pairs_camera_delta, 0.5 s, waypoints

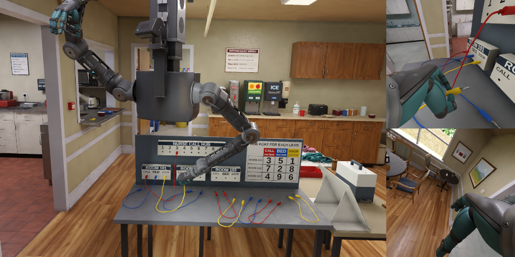R -501 -386 1154, -3 98 19, -26 18 -95, 96, tips 15 -12 123, 21 106 124, 4 106 125, -13 107 122. L -59 363 1849, -7 76 65, 100 1 9, 2, tips 18 -35 107, 18 -58 109, 7 -45 63, -10 -43 56. Base. Camera 812, 3 -98 -19

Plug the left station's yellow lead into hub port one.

R: position x=+0 y=+0 z=+0 | L: position x=-1 y=-21 z=-29 rotation rx=+0.1 ry=+5.3 rz=+1.3 grip=-2 thumb thumb_x=+2 thumb_y=-23 thumb_z=-15 index index_x=+5 index_y=+22 index_z=-16 middle middle_x=+0 middle_y=+1 middle_z=+1 ring ring_x=+0 ring_y=+0 ring_z=+0
